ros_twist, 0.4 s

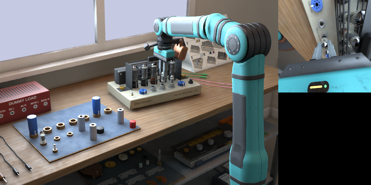R 642 -265 137, -1 0 -100, 94 -35 -1, 19. Camera -352 1100 762, 59 -70 -40, -76 -64 1

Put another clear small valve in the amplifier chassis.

twist: {linear: {x: 0.000, y: 0.003, z: -0.007}, angular: {x: 0.00, y: 0.00, z: 0.00}}
gripper: {position: 0.000}
